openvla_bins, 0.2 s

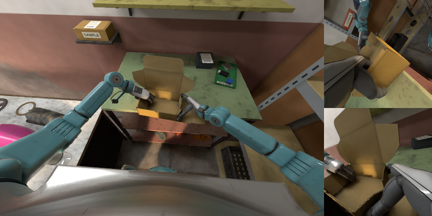R 80 -4 605, -83 28 48, 5 -83 56, 96, tips 15 -31 110, 18 127 108, 4 122 115. L -94 -43 649, 10 31 95, -99 -7 13, 37, tips 13 -20 124, 21 -72 125, 4 -72 125. Base. Head 4 57. Camera 1340, 0 -54 -84

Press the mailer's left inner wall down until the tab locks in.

127 128 128 128 128 128 255 128 128 128 128 128 128 128 128 128 128 128 128 128 128 128 59 129 128 128 128 128 128 128 129 128 128 128 128 128 128
